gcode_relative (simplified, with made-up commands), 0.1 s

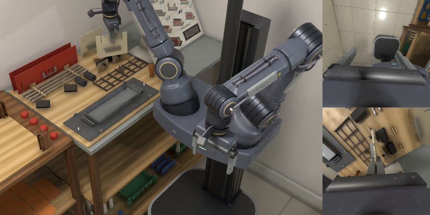R -25 -618 172, -1 -2 -100, -50 -87 2, 3. L 386 221 276, 0 0 -100, 0 -100 0, 110. Base. Camera 1134 625 1178, -59 -48 -64, -64 77 2

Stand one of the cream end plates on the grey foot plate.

T1 G91 G1 X6.4 Y20.5 Z-2.4 A0.1 B0.0 C-5.5 S0.0
